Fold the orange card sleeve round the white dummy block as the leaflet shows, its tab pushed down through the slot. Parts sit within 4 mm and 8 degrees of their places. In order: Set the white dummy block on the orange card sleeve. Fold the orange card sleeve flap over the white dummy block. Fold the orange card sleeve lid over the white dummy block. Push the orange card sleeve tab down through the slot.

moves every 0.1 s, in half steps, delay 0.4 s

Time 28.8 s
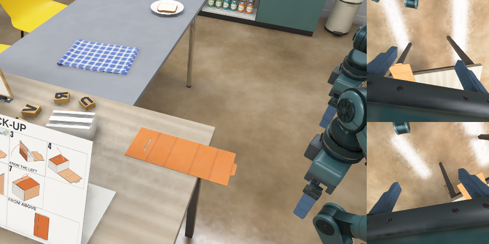C545 R604638393501600500433501426110e660595441 L568627328500600501433501426110e581590255

hold
B502499501
B508495505
B516490510
B524485515
B531481520
B537477524
B544473528
B549470531
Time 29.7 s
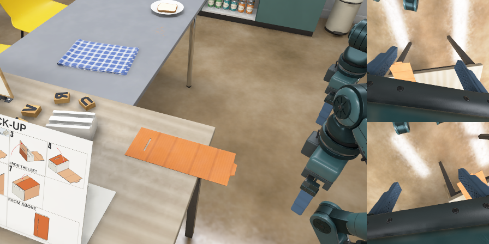C545 R601638397501600500435501424110e658595445 L567627331500600501435501424110e581590258

B553468533
B556466535
B558465537
B559465538
B559465538
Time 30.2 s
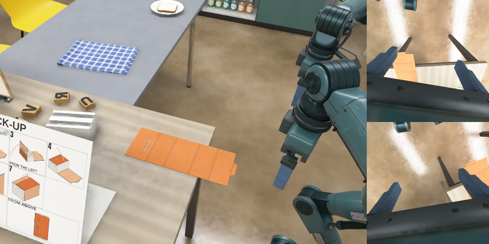C545 R587638415501600500443501418110e640595466 L560627346500600501443501418110e581590273

B557466536
B555467534
B552469533
B547472530
B541475526
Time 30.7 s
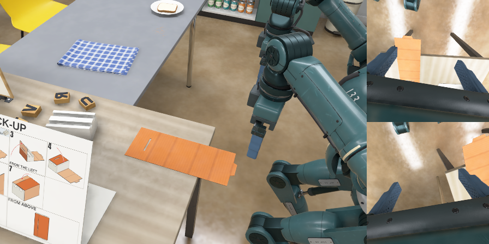C545 R565638437501600500455501411110e611595495 L547627365500600501455501411110e579590296

B534478522
B528482518
B521487513
B513492508
B505497504
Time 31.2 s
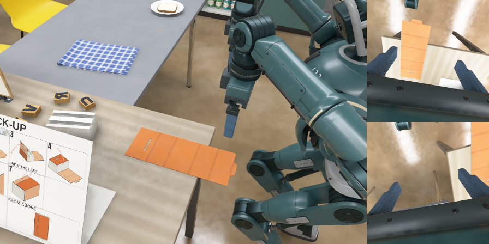C545 R545638453501600500465501406110e582595516 L535627379500600501465501406110e574590315

B501498504
B500497507
B501493512
B502490517
B504487523
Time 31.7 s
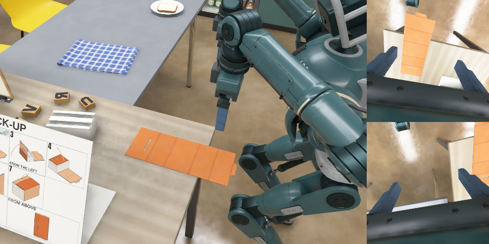C545 R538638457501600500468501405110e571595523 L531627383500600501468501405110e571590322

B505484528
B505482532
B505480536
B506477541
B507475546
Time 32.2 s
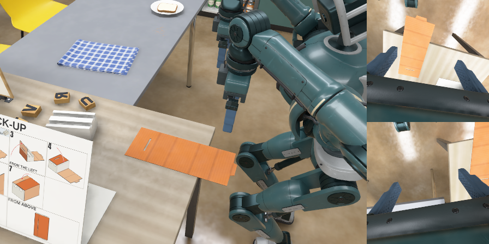C545 R537638457501600501474501403110e567595525 L535627382500600501474501403110e578590323

B508473550
B508471553
B509469556
B509467559
B510466562
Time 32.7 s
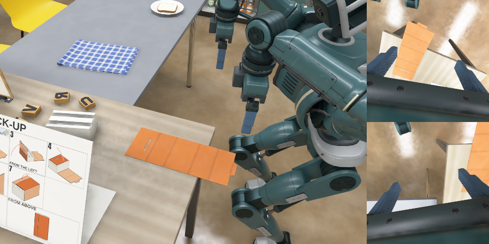C545 R535638456501600501489501401110e554595528 L543627382500600501489501401110e594590330

B511464565
B511463567
B511462569
B511462570
B512461571
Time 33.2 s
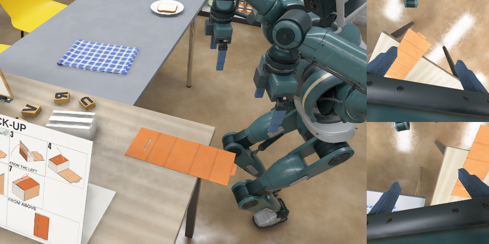C545 R531638454500600501511501401110e535595528 L556627384500600501511501401110e616590343

B512461572
B512460573
B512461572
B512461571
B512461571
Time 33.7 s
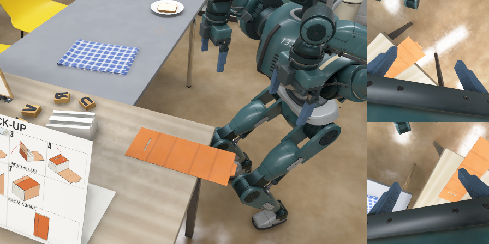C545 R528638451500600501536501407110e513595524 L570627390499600501536501407110e638590366

B511461570
B511463569
B511464567
B511465564
B510466562
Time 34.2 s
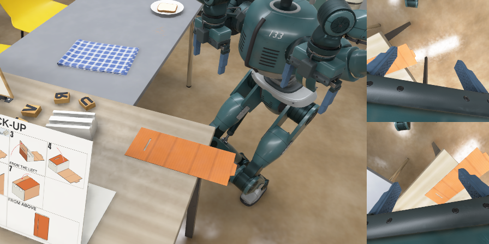C545 R525638447500600501560501420110e491595513 L582627399499600501560501420110e654590395

B509468559
B508469555
B508471552
B508473548
B507476544
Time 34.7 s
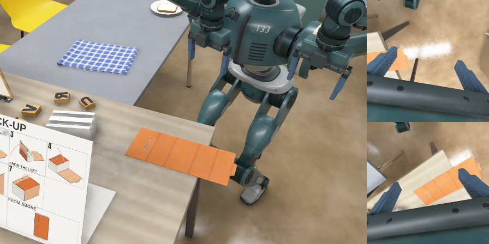C545 R523638443500600501577501437110e474595499 L590627410499600500577501437110e662590424

B506478540
B505481536
B504483531
B503486526
B503488521
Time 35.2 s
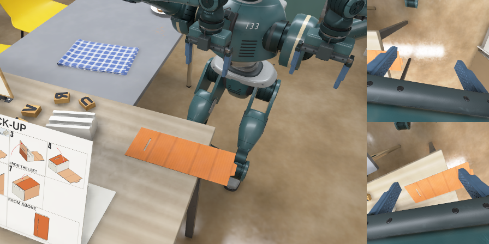C545 R523638440500600501588501452110e464595485 L594627420499600500588501452110e662590447

B502491516
B502494511
B501497506
hold
hold
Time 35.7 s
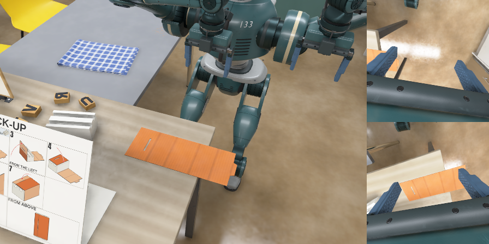C545 R523638438500600501592501461110e460595476 L596627425499600500592501461110e661590460

hold
L501500498
L505502496501498503500
L508504493499494506500
L511508488499490511500e516516509
L514510483498488512500e519522510
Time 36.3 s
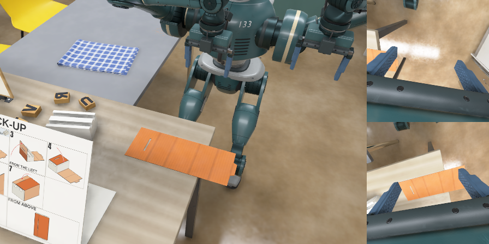C545 R523638438500600501593501462110e459595475 L597627426499600500593501462110e660590463

L519514478499486515500e522530510
L519518476500484516500e526538507
L520522472501482519500e527544505
L517526468501482523500e528550503
L515532467501482523500e527558501
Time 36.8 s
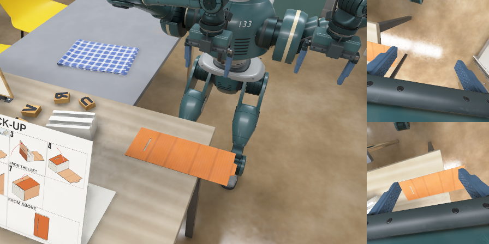C545 R523638438500600501593501462110e459595474 L599629423491600499595508470110e664594464

L509540466503484524500e525564495
L501544464503484524500e521568491
L493548462505486525500e516570483
L481552463505490525500e510572478
L470554463506492523500e501568469
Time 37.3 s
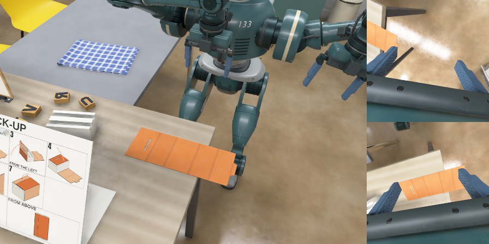C545 R523638438500600501593501462110e459595475 L604636415472596498595528486110e671607465

L455556465507494522500e495568459
L442554469507498520500
Re499500502 L431552472507502517500e479558450
L424550477504504514500e472548446
L415542481501506510500e467540444
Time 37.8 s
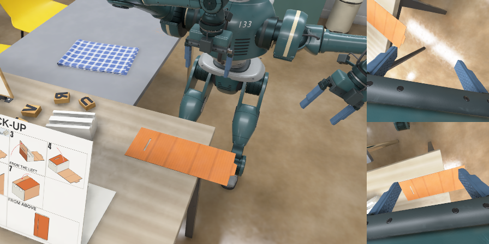C545 R523638438500600501593501462110e459595475 L599649405450587498587550498110e674625459

L409542487502510508500e462532443
L408536494500512504500e458522443
L410532499499512502500e453510443
L414528504496512498500e455502449
L420526505495512497500e455496453
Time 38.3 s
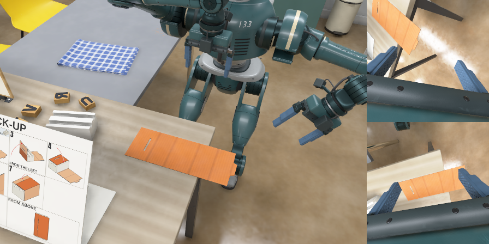C545 R523638438500600501593501462110e459595475 L579663398439579505579561498110e667640445

L427524509493512496500e456490458
L436522509492512494500e456484460
L445520509492510494500e459482467
L453518507492508494500e465480472
L460514506492508494500e468478476
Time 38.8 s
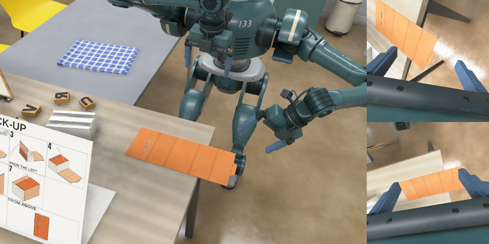C545 R523638438500600501593501462110e459595475 L556671399440579510578561487110e654643430

L469512506494508494500e474480481
L477508506494506494500e478484486
L485508503496504495500e487490491
L490506501496502498500e489494494
hold
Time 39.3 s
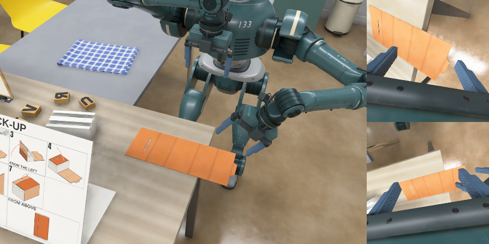C545 R523638437500600501593501462110e459595475 L543676401446584510580554476110e643638421

hold
hold
R472500497499508502490
R445500493499516502500
R426502490499522502500
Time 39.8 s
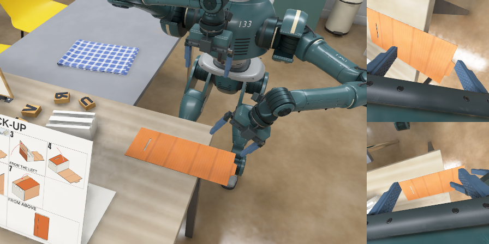C545 R523638438500600501593501462110e459595475 L540677402449585508581552473110e640635419

R418504488498526504500
R409504487498528504500
R403504486498530504500
R396508487497532505500e454510543
R392510485497534505500e458510545
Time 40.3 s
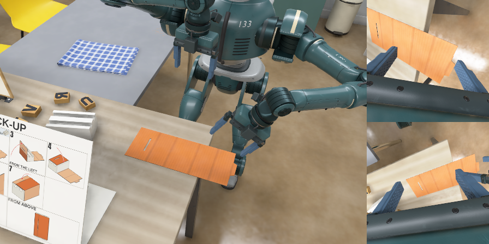C545 R511638436498600500587502451100e453596478 L540677402448585508581552473110e640635419

R388514485495534504500
R386518484497536505500
R383522485497536505500
R386526484497536505500
R388532485497536505500
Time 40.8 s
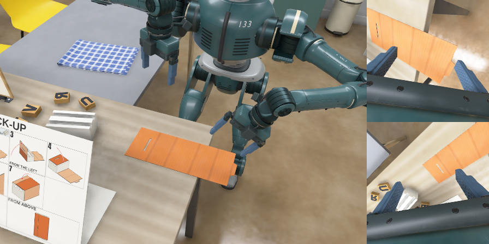C545 R484641432494600499569503428100e440600489 L540677402448585508581552473110e640635419

R390538484497536505500e480522521
R396544487497536505500e482520520
R402550488494534506500e483524514
R411556488495532504500e486524509
R420560489497530505500
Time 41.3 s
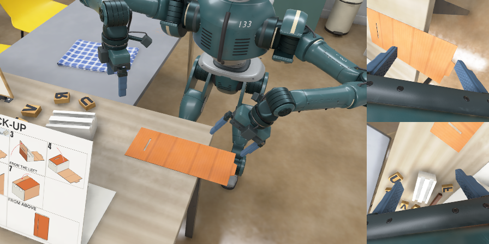C545 R453648428490599499541503409100e431607497 L540677402448585508581552473110e640636419

R432562491497528505500
R445564493497526505500
R455562494498524504500
R469554495498520504500
R484532496
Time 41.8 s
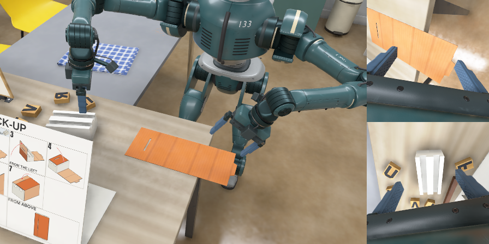C545 R429662425485599500512502401100e428613500 L540677402448585508581552473110e640635419

R495510497497504501500
R500500500
hold
R497502501
R484518500
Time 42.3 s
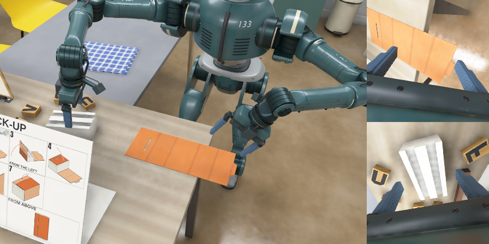C545 R420675424482598501495500400100e426619499 L540677402448585508581552473110e640635419

R472538501
R476544503
R486538501
R490534501
R491534500
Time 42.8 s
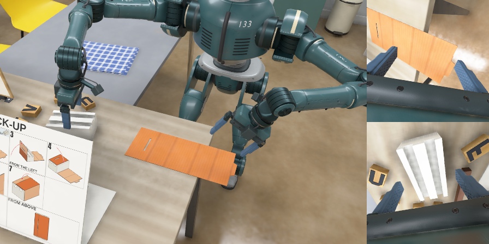C545 R418678424482598501495500400100e426620500 L540677402448585508581552473110e640635419

R493522501
hold
hold
hold
hold
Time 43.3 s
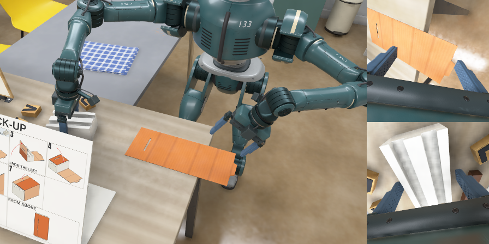C545 R414688425483598501495500400100e425624500 L540677402448585508581552473110e640635419

hold
R501500498500500500460
R501500498500500500460
R500500500500500500460
R500500500500500500461
hold
R500500500
hold
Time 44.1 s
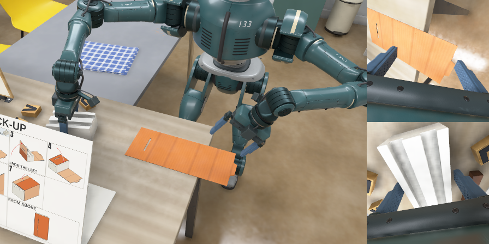C545 R414688425483598501495500400089e425625499 L540677402448585508581552473110e640635419

hold
R503476499500492500500 L499496502500500500460
R507450499500482500500 L500492504500498500460
R523438494500476500500 L500492504500498500460
R541442488500474500500 L502498501500498500460
R562456481500470500500e511472488 L500500500500500500460
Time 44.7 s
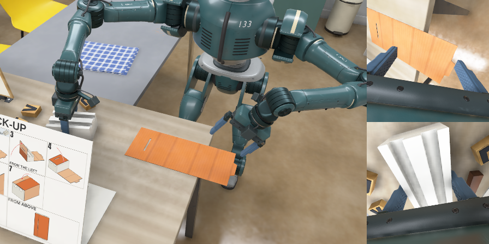C545 R414688425483598501496500400075e425625500 L540677402448585508581552473110e640635419

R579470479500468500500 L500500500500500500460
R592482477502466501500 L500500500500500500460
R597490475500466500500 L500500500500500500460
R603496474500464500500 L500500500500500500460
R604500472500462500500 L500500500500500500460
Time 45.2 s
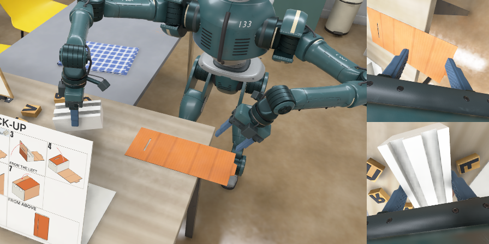C545 R425674422483598496520500402075e426619500 L540676402449585508581552474066e640635419

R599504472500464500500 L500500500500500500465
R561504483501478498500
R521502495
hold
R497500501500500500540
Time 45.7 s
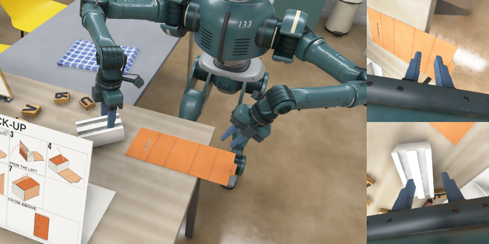C545 R451672415484598491551500414050e431616491 L540676402449585508582552474021e640635419

R478498511500510500540
R452498526500526500540
R438510535500534500538
R442526532500534500500
R462524520500522500500
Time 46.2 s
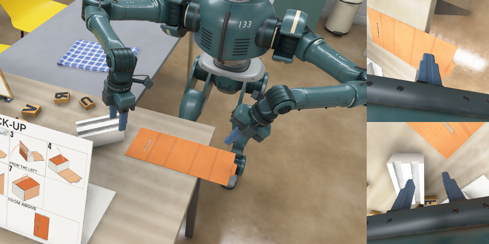C545 R456673413486599491556500417058e434616488 L540676402449585508582552474000e640635419

hold
hold
hold
R487516495
R475530491
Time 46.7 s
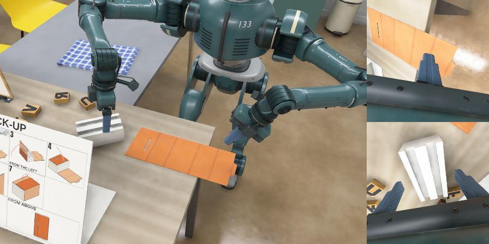C545 R443676420484599494534500406100e428619495 L540676402449585508582552474000e640635419

R477538492
R487536495
R491536495
R493534496
R496520498
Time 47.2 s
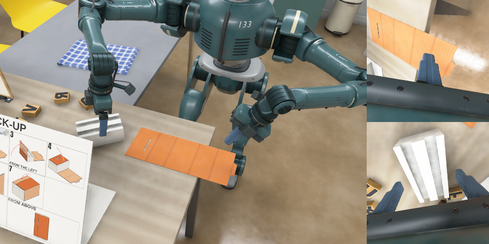C545 R440680419484598494534500406100e428620495 L540676402449585508582551474000e640635419

hold
R500500500
hold
R500500500500500500460
R500500500500500500460
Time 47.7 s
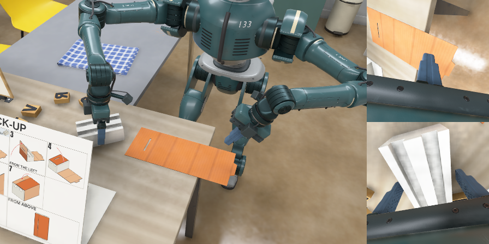C545 R438688419484598494534500406100e428624494 L540676402449585508582552474000e640635419

R500500500500500500460
R500500500500500500460
hold
hold
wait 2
R500476500500492500500
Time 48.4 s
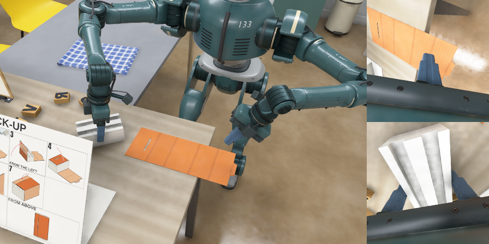C545 R438688419484598494534500406075e428624494 L540676402449585508582552474000e640635419

R505450498500484500500
R519436494500480500500 L500500500
R537438490500476500500e511468492
R561454483500474500500
R582470478500472500500
R593486475500470500500
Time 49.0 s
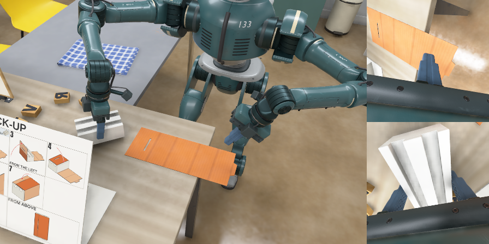C545 R439683418484598493540500408075e428622495 L540676402449585508582551474000e640635419

R597492475500468500500
R600500474500468500500
R601504473500468500500
R600508474500468500500e543496453
R597512475498468499500e545498454
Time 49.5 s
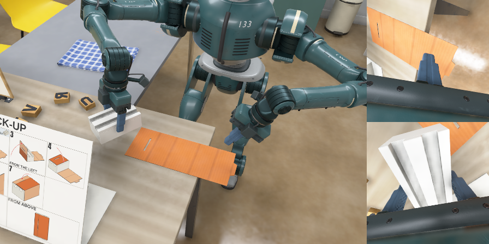C545 R456673414486598490561500421075e433617488 L540676402449585508582551474000e640635419

R593514475498470499500e547502455
R590518476500472500500
R585520477500472500500
R574522481500474500500
R558528486498478499500
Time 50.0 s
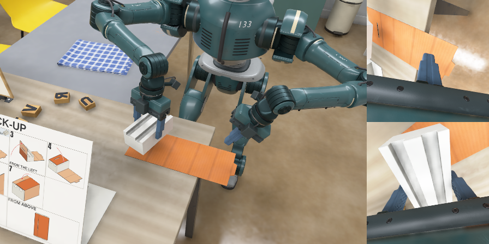C545 R483674407490598486582500442075e444616476 L540676402449585508582551474000e640635419

R542532489498482499500
R522524496500490500500
hold
hold
R498498499
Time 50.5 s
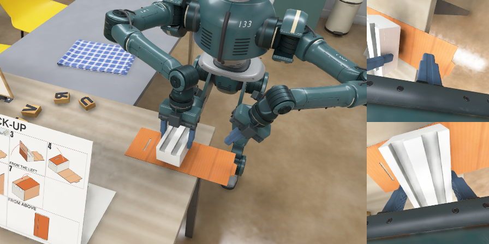C545 R503680401494598484593500464075e456619465 L540676402449585508582551474000e640635419

hold
R500500500
R504510500
R505520498
R503520499
